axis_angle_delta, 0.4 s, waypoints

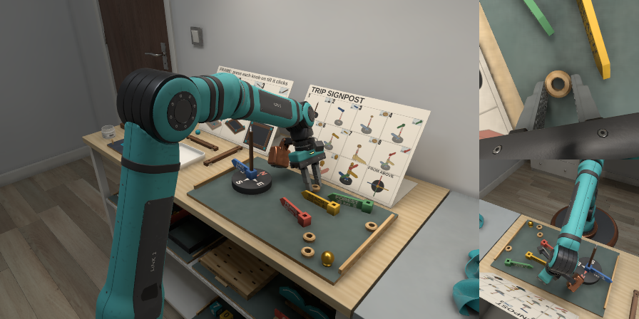R 734 141 28, 1 -38 -92, -100 -3 0, 31. Camera 39 -519 624, 47 75 -47, 83 -55 -3

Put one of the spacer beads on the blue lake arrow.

position: -0.5 0.6 14.5; rotation: 0.88 -0.45 0.14 0.1; gripper: 2.0
